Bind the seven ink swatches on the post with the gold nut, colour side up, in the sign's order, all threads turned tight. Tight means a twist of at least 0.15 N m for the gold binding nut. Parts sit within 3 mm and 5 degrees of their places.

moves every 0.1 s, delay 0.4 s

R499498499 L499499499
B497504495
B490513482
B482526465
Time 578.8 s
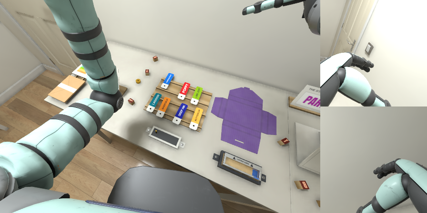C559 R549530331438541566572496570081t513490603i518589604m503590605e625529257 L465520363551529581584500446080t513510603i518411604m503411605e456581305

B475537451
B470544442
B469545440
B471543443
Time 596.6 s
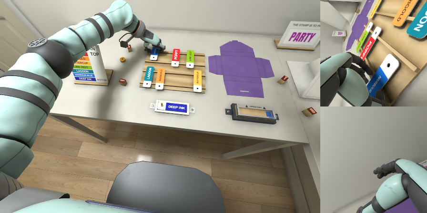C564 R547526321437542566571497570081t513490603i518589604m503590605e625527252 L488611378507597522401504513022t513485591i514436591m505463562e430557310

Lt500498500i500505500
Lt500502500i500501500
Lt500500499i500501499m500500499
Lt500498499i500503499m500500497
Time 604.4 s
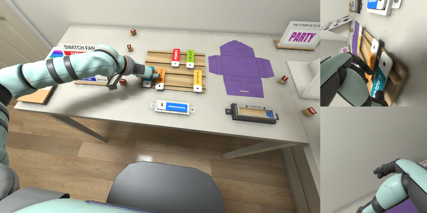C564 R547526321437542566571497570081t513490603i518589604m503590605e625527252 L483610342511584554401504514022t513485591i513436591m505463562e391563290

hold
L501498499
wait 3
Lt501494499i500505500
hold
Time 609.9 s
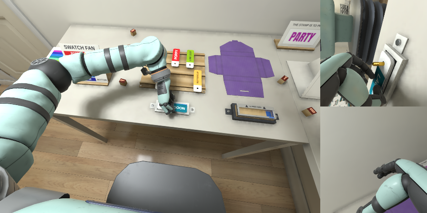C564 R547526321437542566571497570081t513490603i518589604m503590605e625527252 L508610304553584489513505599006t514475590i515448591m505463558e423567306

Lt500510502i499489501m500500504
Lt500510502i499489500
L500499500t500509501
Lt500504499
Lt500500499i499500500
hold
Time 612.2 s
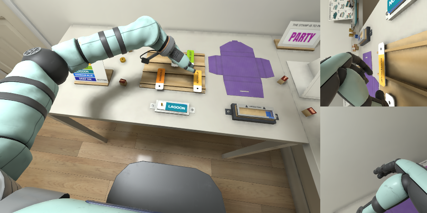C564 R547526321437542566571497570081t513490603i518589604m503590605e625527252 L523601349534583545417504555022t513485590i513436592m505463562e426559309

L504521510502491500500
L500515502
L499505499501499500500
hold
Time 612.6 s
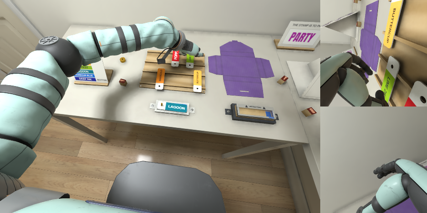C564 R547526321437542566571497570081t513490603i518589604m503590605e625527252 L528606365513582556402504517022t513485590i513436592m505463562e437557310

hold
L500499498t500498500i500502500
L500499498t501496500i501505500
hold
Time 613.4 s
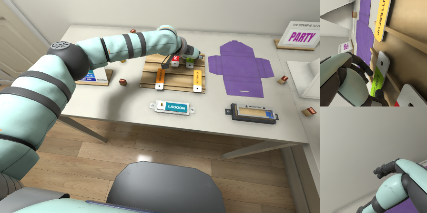C564 R547526321437542566571497570081t513490603i518589604m503590605e625527252 L529610366511581557401503514017t514482590i514441592m505463562e439559310

Lt500500499m500500498
Lt500498499i500503499m500500497
L499496498t500497499
L499486496500501500500m500500498
L497476493500504500500
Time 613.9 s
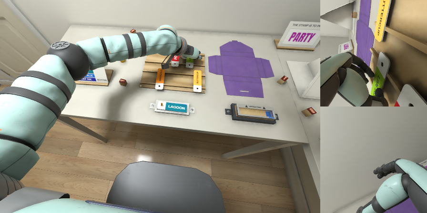C564 R547526321437542566571497570081t513490603i518589604m503590605e625527252 L529610366511581557401503514016t514482591i514443592m505463562e439559310

L492478480500514500500
L486486467500524500500
L482493459500530500500
L481497455499533500500
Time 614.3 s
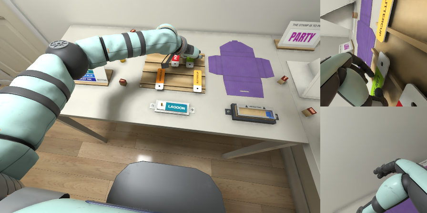C564 R547526321437542566571497570081t513490603i518589604m503590605e625527252 L528605365512581557402503517015t514481591i514442593m505463559e437556310

L482499454499534500500
L482500455499534499500
L482500455499534499500e491509496
L483500455499535500500
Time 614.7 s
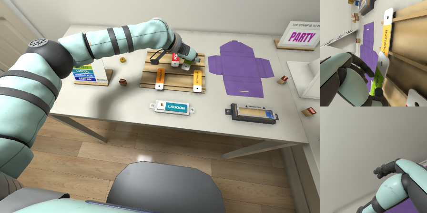C564 R547526321437542566571497570081t513490603i518589604m503590605e625527252 L523602351531581549413502550015t514481591i514442593m505463559e425559308

L483500455500535500500
L483499456500534500500
L484500459499531501500
L487500463499528501500
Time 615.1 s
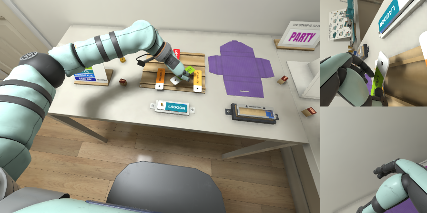C564 R547526321437542566571497570081t513490603i518589604m503590605e625527252 L516602330551581528449503586015t514481590i514442593m505463559e420563306

L490499472499522500500
L493499481499515500500
L496499489500508500500
L498499496500503500500
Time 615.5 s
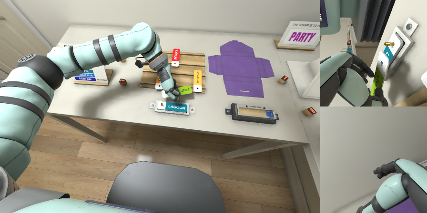C564 R547526321437542566571497570081t513490603i518589604m503590605e625527252 L509602309558581498500502600015t514481590i514442593m505463559e420564306

Le503496502
hold
hold
L499506499499501501500
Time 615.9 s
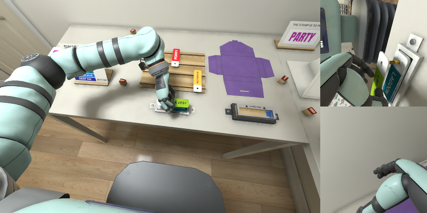C564 R547526321437542566571497570081t513490603i518589604m503590605e625527252 L508602304557581490514503599015t514481590i514442593m505463559e421564306

L499513500498501501500
L500515500
L499513499
L499507499500500500500
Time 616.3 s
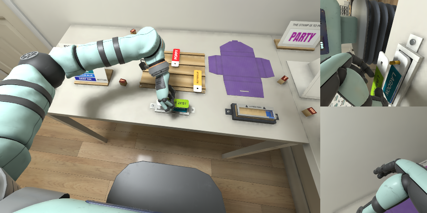C564 R547526321437542566571497570081t513490603i518589604m503590605e625527252 L507603304557582489515504599015t514481590i514442593m505463559e421564306

hold
hold
hold
Lt500499500i500502499
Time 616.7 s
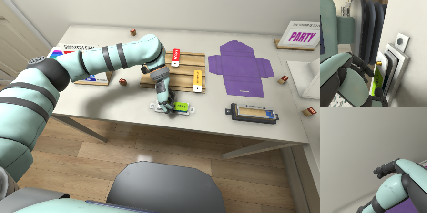C564 R547526321437542566571497570081t513490603i518589604m503590605e625527252 L507609304556582487515505599015t514481590i514442593m505463559e422567305

Lt501500500i500501500
Lt500501500i500499500
Lt500502500i500498500
Lt499503500i499497500
Lt499504500i499494499m500500502
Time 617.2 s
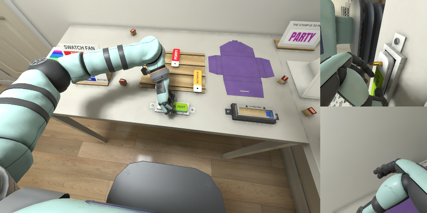C564 R547526321437542566571497570081t513490603i518589604m503590605e625527252 L508609304556582487515505599015t514481591i514442593m505463559e422567306

hold
Lt500501500i500497499m500500503
hold
hold
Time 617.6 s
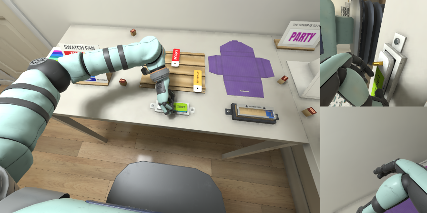C564 R547526321437542566571497570081t513490603i518589604m503590605e625527252 L508609304556582487515505599020t514484591i514439593m505463559e422567306

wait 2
L500491499
L500478500500499500500
L504475505500491500500
L511481512500479501500
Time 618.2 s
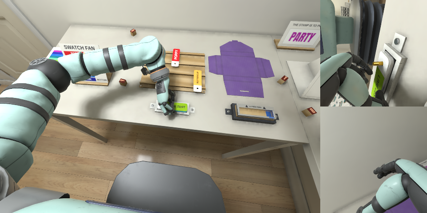C564 R547526321437542566571497570081t513490603i518589604m503590605e625527252 L508609304556582487515505599022t513485591i514436592m505463562e422567306

L516488517500470501500
L518495519501466500500e492499498
L519499520501466500500
L520500520501466500500
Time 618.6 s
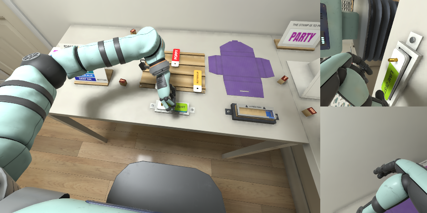C564 R547526321437542566571497570081t513490603i518589604m503590605e625527252 L510601308557582496499505600022t513485591i514436592m505463562e420563306

L520500520501465500500
L520500521500464500500
L521500520500465500500
L521500520501466501500
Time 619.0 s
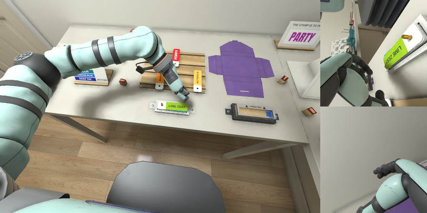C564 R547526321437542566571497570081t513490603i518589604m503590605e625527252 L519600318550583525450504587022t513485591i514436592m505463562e418562306

L521503519501467500500
L520508519501468499500
L515515515500475500500
L507520508500486500500
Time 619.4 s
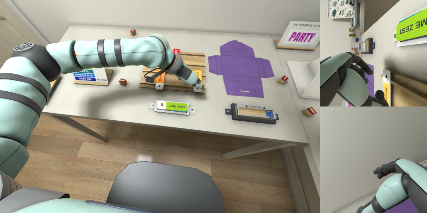C564 R547526321437542566571497570081t513490603i518589604m503590605e625527252 L528601329526583548410503544022t513485591i514436592m505463562e424556309

L502518502501494500500i500501500
L499508500
L499501499
hold
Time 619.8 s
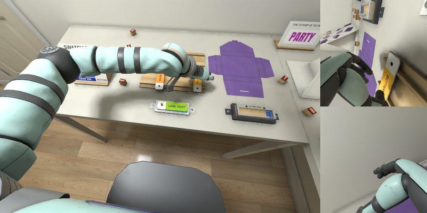C564 R547526321437542566571497570081t513490603i518589604m503590605e625527252 L533608335512584553401503516022t513485591i514436592m505463562e433564309

hold
Lt500495500i500505500
hold
Li501505500
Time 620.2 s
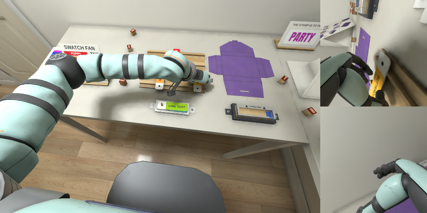C564 R547526321437542566571497570081t513490603i518589604m503590605e625527252 L533610335511583554401503515022t514485591i514437592m505463562e434566308

Li501505500
Lt501498500i501505500
Lt500501499i500502499
Lt500500499m500500498
hold
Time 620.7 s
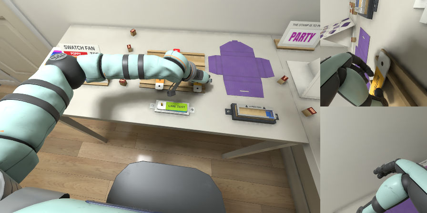C564 R547526321437542566571497570081t513490603i518589604m503590605e625527252 L533610335511583554401503515015t514481591i514441592m505463562e434566308

Lt500497499i500503499m500500497
L499497499
L498487498500501500500
L496478496500504500500
L490479489500515500500
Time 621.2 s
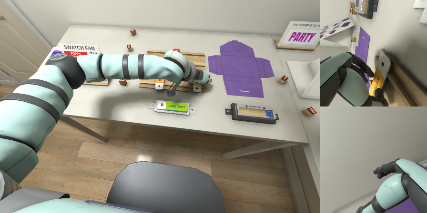C564 R547526321437542566571497570081t513490603i518589604m503590605e625527252 L533610335511583554401503515016t514482591i514443592m505463560e434566308

L483486483500525500500
L479493480500530500500e476481500
L478498479499532500500e479493497
L479499479499532500500e483505495
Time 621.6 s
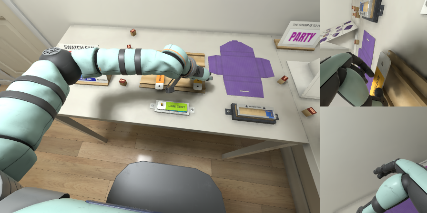C564 R547526321437542566571497570081t513490603i518589604m503590605e625527252 L531603332519583552405503530015t514481591i514442592m505463559e430560309

L480499478500533500500
L480499478499533499500
L480499478499533499500
L480500479500533500500
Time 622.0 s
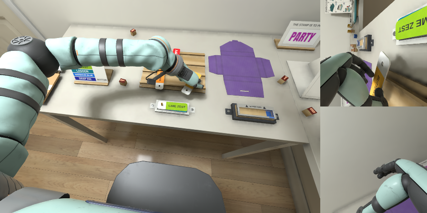C564 R547526321437542566571497570081t513490603i518589604m503590605e625527252 L524602324538583540425502566015t514481591i514442592m505463559e420555308

L481500479500533500500
L482500480499532500500
L483500481499529501500e510496504
L487499485500523501500
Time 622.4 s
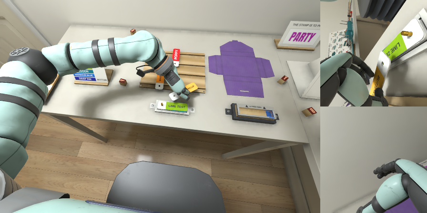C564 R547526321437542566571497570081t513490603i518589604m503590605e625527252 L516602314553583518465502594015t514481591i514442592m505463559e418561306

L491499490500516500500
L495499494500508500500
hold
hold
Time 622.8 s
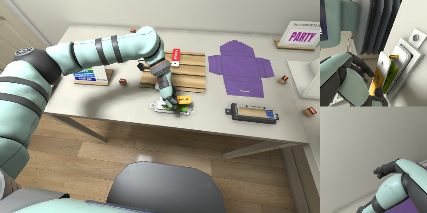C564 R547526321437542566571497570081t513490603i518589604m503590605e625527252 L508602305555583493509503600015t514481591i514442592m505463559e421560307

hold
L499506499500501501500
L498512499
L499513499
L499512499
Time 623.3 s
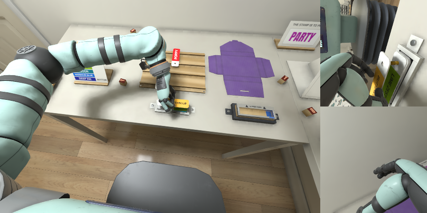C564 R547526321437542566571497570081t513490603i518589604m503590605e625527252 L508602304555583490513503599015t514481591i514442592m505463559e421560307

L499507499
hold
hold
hold
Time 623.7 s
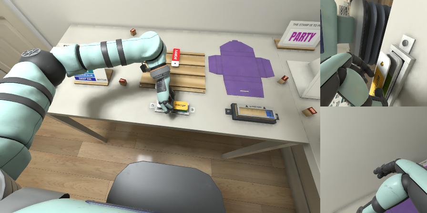C564 R547526321437542566571497570081t513490603i518589604m503590605e625527252 L507608304554584490514503599015t514481591i514442592m505463559e422563307

Lt500499500i500502500
Lt501500500i500501500
Lt500501500i500499500
Lt500502500i500498500
Lt500503500i500497500
Lt499504500i499496500
Lt499504500i499496500
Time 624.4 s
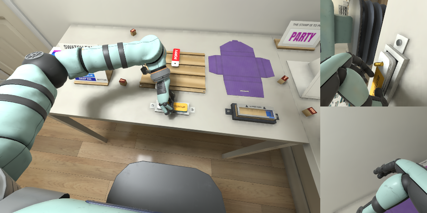C564 R547526321437542566571497570081t513490603i518589604m503590605e625527252 L507609304554584490514503599015t514481591i514442592m505463559e422563307

Lt500502500i500497499m500500502
Lm500500503
hold
L499498499t500499500
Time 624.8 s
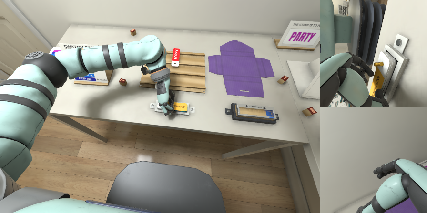C564 R547526321437542566571497570081t513490603i518589604m503590605e625527252 L507609304554584490514503599022t513485591i513438592m505463559e422563307

Lm500500501
L499491499
L499478500500498500500
L497475506500490500500
L494481514500478500500
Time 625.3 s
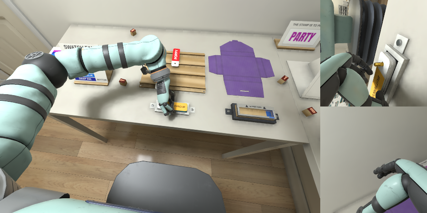C564 R547526321437542566571497570081t513490603i518589604m503590605e625527252 L507609304554584490514503599023t513485591i514436591m505463562e422563307

L491489520500470499500e471494491
L490496522500467499500e470496489
L490499523500465500500e472497488
L491500523500465500500e476496489
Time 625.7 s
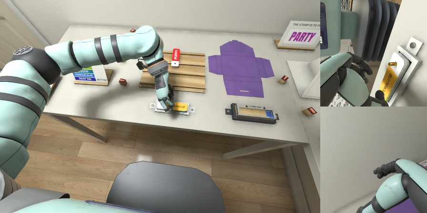C564 R547526321437542566571497570081t513490603i518589604m503590605e625527252 L506600308555584499497503600022t513485591i514436591m505463562e416559306

L492500523500466499500e480491491
L492500523500466500500e484489493
L492500523501465500500e490485496
L493500523501465500500e494484498
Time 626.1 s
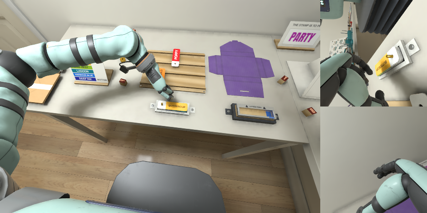C564 R547526321437542566571497570081t513490603i518589604m503590605e625527252 L502600319548584527447503585022t513485591i514436591m505463562e404557301

L493503522500467500500e499494500
L494509521500469500500e502510500
L496516517501475499500e504522500
L497520510502486500500
